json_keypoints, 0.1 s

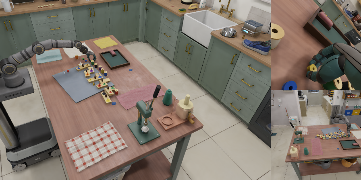R 721 6 12, 0 0 -100, 98 -21 0, 14, tips 12 26 104, 19 51 105, 5 52 105. Base. Camera 243 -1625 1084, 39 65 -65, 88 -48 4
{"arm": {"points": [721.4, 6.4, 132.1, 704.7, 9.5, 12.1, 737.7, 2.6, 12.1], "thumb": [12.1, 25.6, 104.1], "index": [19.4, 51.2, 104.9], "middle": [4.9, 52.4, 105.3]}, "base": [0.0, 0.0, 0.000]}

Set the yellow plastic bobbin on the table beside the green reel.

{"arm": {"points": [720.2, 5.7, 131.6, 710.0, 7.4, 11.6, 729.6, 3.3, 11.5], "thumb": [12.0, 31.5, 102.4], "index": [19.1, 49.0, 104.3], "middle": [5.7, 49.3, 104.2]}, "base": [-0.1, 0.0, 0.000]}
